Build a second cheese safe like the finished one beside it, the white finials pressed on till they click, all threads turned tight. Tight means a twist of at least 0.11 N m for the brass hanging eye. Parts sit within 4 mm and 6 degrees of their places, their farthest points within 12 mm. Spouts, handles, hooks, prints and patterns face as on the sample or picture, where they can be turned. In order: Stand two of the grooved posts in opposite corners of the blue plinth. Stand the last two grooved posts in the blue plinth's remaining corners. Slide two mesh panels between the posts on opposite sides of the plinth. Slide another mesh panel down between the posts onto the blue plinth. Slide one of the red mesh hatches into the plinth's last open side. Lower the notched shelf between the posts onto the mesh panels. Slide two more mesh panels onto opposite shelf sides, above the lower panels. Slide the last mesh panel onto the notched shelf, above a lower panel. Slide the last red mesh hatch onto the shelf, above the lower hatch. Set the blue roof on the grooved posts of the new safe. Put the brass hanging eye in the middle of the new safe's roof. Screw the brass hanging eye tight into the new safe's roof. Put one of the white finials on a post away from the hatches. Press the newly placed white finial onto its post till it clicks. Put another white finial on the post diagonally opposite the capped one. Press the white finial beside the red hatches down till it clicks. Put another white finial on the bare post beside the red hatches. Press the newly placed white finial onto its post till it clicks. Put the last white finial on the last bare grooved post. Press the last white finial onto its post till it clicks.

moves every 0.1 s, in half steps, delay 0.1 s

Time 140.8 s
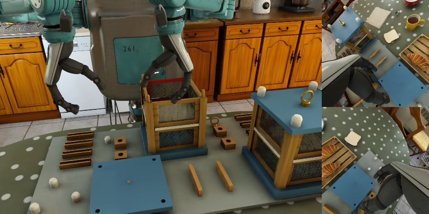C529 R456565384559580510421560486070t515504624i521589626m504589625e398520434 L499565391445583491418444486070t515496625i521411626m504411626e542525452

hold
hold
hold
hold
hold
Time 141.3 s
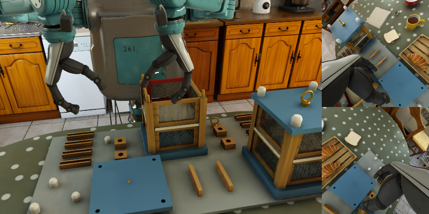C529 R456565384559580510421560486070t515504624i521589626m504589625e398520434 L499565391445583491418444486070t515496625i521411626m504411626e542525452

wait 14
R495522496 L495522496
R490546492 L490546492
R488574488 L486574488
R487596487 L483594487
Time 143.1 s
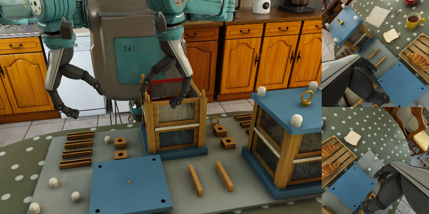C529 R455572383559580510421560486070t515504624i521589626m504589625e396525434 L498572389445583491418444486070t515496625i521411626m504411626e541530451

R490608492 L489608493
R496608498e495548496 L496610498
R500608500e501544497 L500610500e501552502
R500608500e503546498 L502608499e495550503
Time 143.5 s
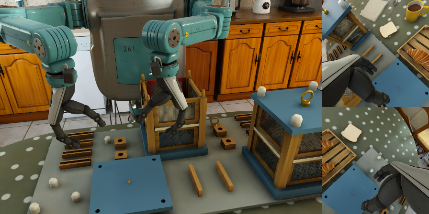C529 R453594381559580511421560486070t515504624i521589626m504589625e396536433 L496595388445583491418444486070t515496625i521411626m504411626e540542450

R497604499 L502602499
R496596500 L503596501
R497576499 L503576501
R497554499 L503554501
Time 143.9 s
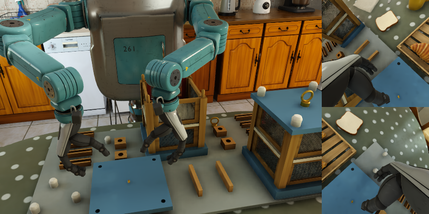C529 R453616381559580511421560486070t515504624i521589626m504589625e397546433 L496616388445583491418444486070t515496625i521411626m504411626e537552451

R497526499 L503526501
R498508501
R500500500 L500500500
R500500500500502500500
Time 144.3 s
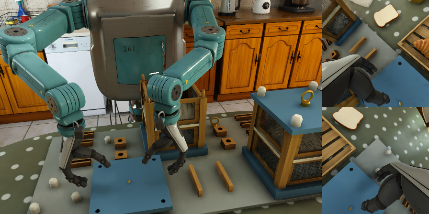C529 R452621381559580511421560486070t515504624i521589626m504589625e398547433 L496621388445583491418444486070t515496625i521411626m504411626e537554452

hold
hold
R503512501 L499512498500502500500
R503526501 L497526499
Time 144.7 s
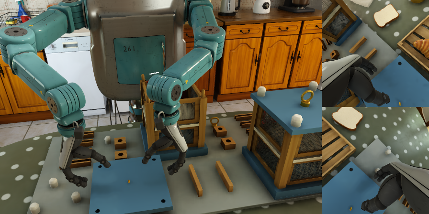C529 R452621381559580510421560487070t515504624i521589626m504589625e398548433 L496621388445583491418444486070t515496625i521411626m504411626e537554452

R503534501 L497536499
R503534501 L497534499
R504524500 L496522500
R507512500 L493512500
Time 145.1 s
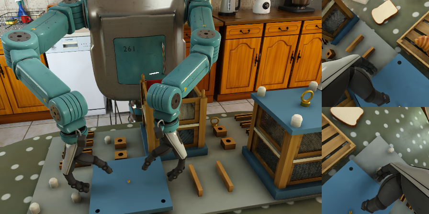C529 R453627381559580510421560487070t515504624i521589626m504589625e400551433 L496628388445583491418444487070t515496625i521411626m504411626e533557453

R510504501 L492504498
R511500503 L489502497
R514500504e508494498 L485500497
R518496503499500498500e510492497 L483498498
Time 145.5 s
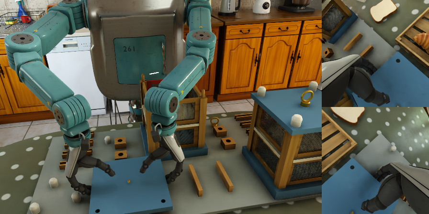C529 R454629381559580510421560487071t515504624i521590625m504590625e401552433 L494629388445583491418444487071t515496625i521410626m504410626e530558453

R515484503m500498500 L486484499i500502500m501502500
R513466502i500496500 L488466500i500504500
R511436503i500494500m501493500 L493436500i500506500m501506500
R513410502i500492500m501492500 L494412501i500507500m500507499e537452488
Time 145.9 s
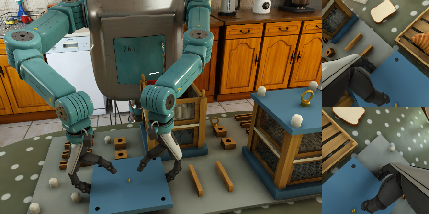C529 R456624381559580509421559487075t515504624i521594625m504594625e400548432 L493625387446584491417445486075t515496625i521406625m504406626e531555452

R516396504m501491500 L497394502i500508500m500508499
R519390505i499491501m500491500 L499390503i500509500m500509499
R521388504i499491501m500491500e502442499 L501388502m500509500
R521386504i499490501m500490500e506442499 L500386504i499509501m500510500
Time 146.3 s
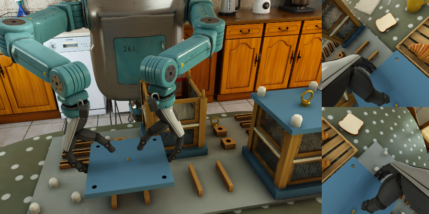C529 R457606382558581509420559487074t515504624i522593625m504593625e398540432 L494606387446584491417446486074t515496625i522407625m504407625e537546451

R522386506m500490500e508442502 L500386504i499509501
R523390507i500490501m500490499 L500390504i499510501m500510500
R528402509m500490499 L503402505
R533420513i500490501m500489499 L509420511m500510500
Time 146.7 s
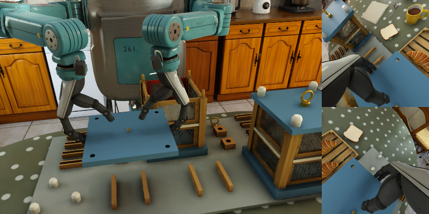C529 R459582382558581509420559487072t515504624i521591625m504591625e400528432 L497583388446584491417446486073t515496625i521409625m504408625e540534450

R544444523 L518444519i500510501m500511500
R557462534i499490501 L532464530i500511501e563478512
R572482544 L545482541e581490515
R583492551i499489500m501489500 L556494548m501511500
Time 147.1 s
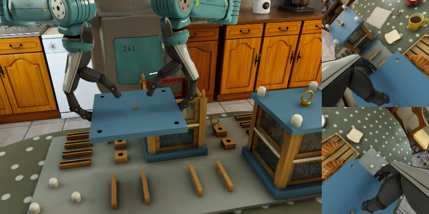C529 R467570387558581509420559487071t515504624i521591626m504591625e405522432 L505570393447584491417446486072t515496625i521410625m504410625e553527453

R588500555 L561500552
R587500558i500488500 L562500554i499511500e592500539
R588500559 L562502554m500512499e586490544
R585500557m500489499 L558502552i499512500e575490544
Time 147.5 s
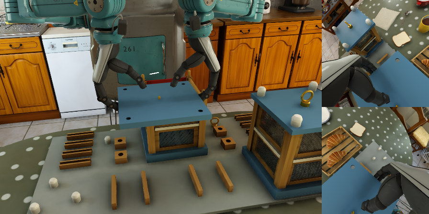C529 R480570396558581509420559487071t515504624i521590625m504590625e411521432 L519570402447584490417446486072t515496625i521409625m505409625e568528458

R575502549 L546500543
R559500537 L531500533
R537500523501498495500 L510500517
L494500506
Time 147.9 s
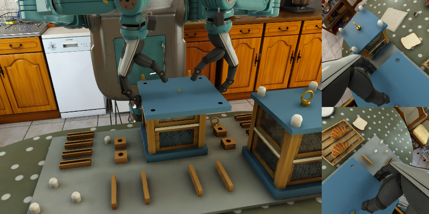C529 R493570405558581509420558487070t515504624i521590625m504590625e419520432 L531570411447584491417446486071t515496625i521410625m504410625e581527467

R515498505i500489500
hold
B499500500
Ri500489500 Li500512500 B491500500
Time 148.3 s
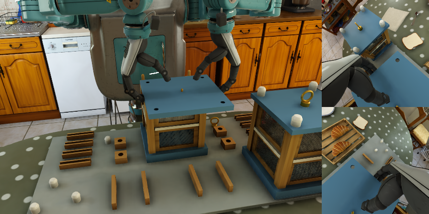C529 R494570406558581509420558487070t515504624i521589625m504590625e420520432 L532571412447584491417446486071t515496625i521410625m504410625e582527468

B478500500
R513496511500498496500 B463500500
Lm500511499 B451500500
Ri499489500 B446500500
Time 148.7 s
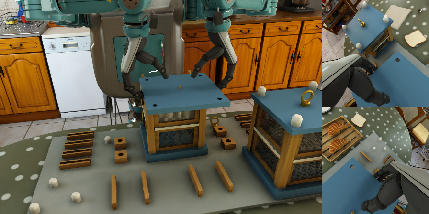C529 R492570417557581510420558487070t515504624i521589625m504589625e418520447 L530571423447584491417446486071t515496625i521411625m504410625e580527482

B447500500
B453500500
B463500500
Rm501489500 B478500500
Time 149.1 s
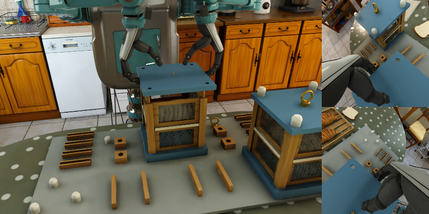C529 R488570440557581509420558486070t515504624i521589625m504589625e414520467 L526570446447584491417446486071t515496625i521411625m504411625e576527503

hold
hold
hold
R513498506 Lm500511500
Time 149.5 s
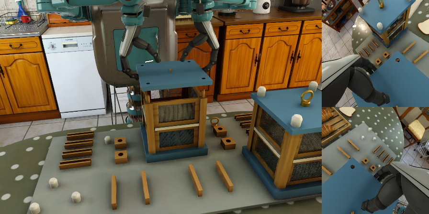C529 R487570442557581509420558487070t515504624i521589625m504589625e414520469 L526571449447584491417446486070t515496625i521411625m504411625e576527505

hold
hold
Rm500489499
Li499511500
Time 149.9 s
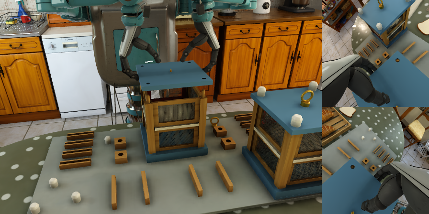C529 R487570443557581509420558487070t515504624i521589625m504590626e414520469 L526570449447584491417446486071t515496625i521411625m504410626e576527505

Lm501511499
hold
Ri500489500
hold
R514506504503500494500 L485506497501502506500
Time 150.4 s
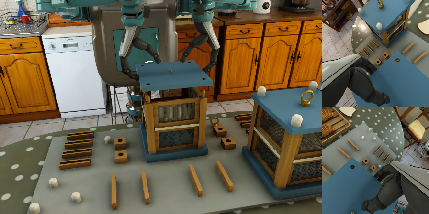C529 R487570443557581509420558487070t515504624i521589625m504589625e414520469 L526571449447584491417446486071t515496625i521411625m504411625e576527505

R513518502506500494500 L484518496503502505500m500511499
R513518502 L484518496503502505500i499511501
Ri500489501 L485508497
L486500499
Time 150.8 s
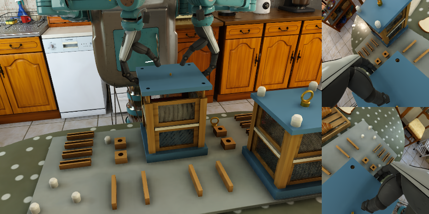C529 R487573442557581511420558488070t515504624i521589625m504589625e414522469 L526573448446584493417446485071t515496625i521410626m504411625e575529504

Li500512500
hold
hold
R515502505497500495500 L485504502496502505500
R514506508494500494500i500488500 L485508502491502505500
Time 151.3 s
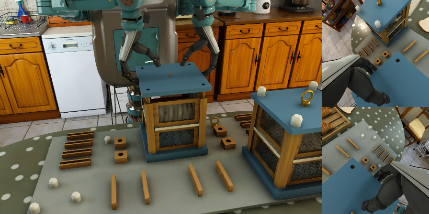C529 R487573442557581511420558488070t515504624i521590626m504589625e414522469 L526573448447584493417446485070t515496625i521411626m504411625e575529504

R515508510494500494500m500490499 L485508502491502505500
R514508508 L484508500
R515508505 L484508500
R514508504i499489499 L484508500
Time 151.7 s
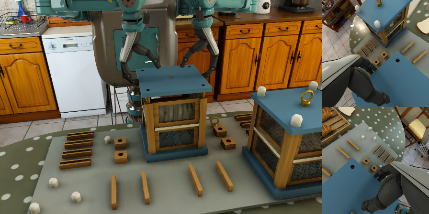C529 R487575443557582507419558487070t515504624i522589626m504589625e413523468 L526575449447584490417446487070t515496625i521411626m504411625e577530505

R515506505 L486508499
R515508505 L486510499
R515506505 Li500511499
hold
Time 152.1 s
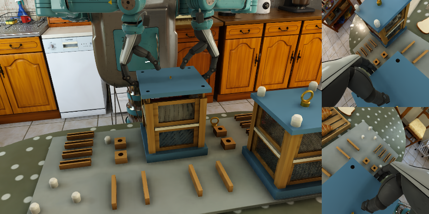C529 R487576443557582507420558487070t515504624i521589625m504589625e413523468 L526577449447584490417446487070t515496625i521411626m504411625e577530505

Ri500489501 Li500510500m501510499
Rm501491500
hold
R515506503503498494500 L486506499500500504500m500510499
R515514503507496496500 L486516499506500506500
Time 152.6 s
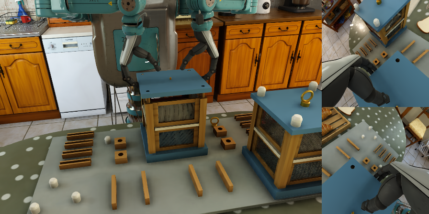C529 R487577443558581507420558487070t515504624i521590625m504590625e413524468 L526577449446584490417446487070t515496625i521411625m505411625e577531505

R515520503507496496500 L487522498506500506500
R516522504m500489499 L488524500
R516516507 L487516501
R515506505 L487506501
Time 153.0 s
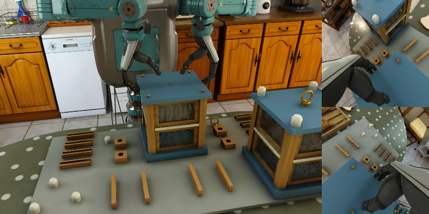C529 R487581442557581511420558488070t515504624i521590625m504590625e414526468 L526581449446584493417446485070t515496625i521411625m504411625e576533504

Li499510501m500509500
hold
R515502505t500501500i499492500m500492500 Li499508500m500508500
R506502503t500506500i500498500m500498500 L493502500t500495500i500502500m500502500
R497500502t500502500 L504502502t500489500i500499500m500501500
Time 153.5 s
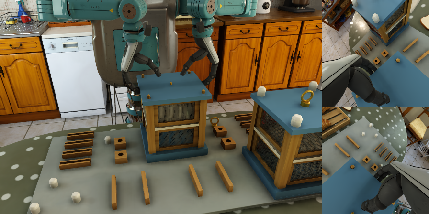C529 R487581443557581510419558488069t515505624i521589625m504589625e414527468 L526582449446584492417446485070t515496625i521411625m504411625e576533504

R487498501t500506500i500496500m500497500 L514498504i500499500
R478496499t500505500i500494500m500496500 L522496506t500490500
R467494496500492500500t500506500i500495500m500496500 L519492512499510498500t500490500m500499500
R460494498500480504500t500507500i500494500m500495500 L509492520499524494500t500491500
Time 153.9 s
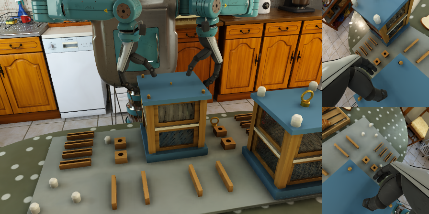C529 R483581442558580512421560486057t515512624i521583625m504585625e409527468 L530581450445583494418445488057t516483625i521411625m504412625e579533507

R447494501498464508500t500501500i500497500m500497500 L505492527497540488500t499499500i500501500m500501500
R436494501494448513500t500506500i500495500m500497500e457482506 L502492531494554482500t500502499i500504500m500503500
R431494501493436516500t501524495i500484498m500491499 L500490532492560482500t500499499i500503500
R434494502491432517500t500499500i500499500m500497500 L500492532492562482500t500497500i500508500m500508500e515482517
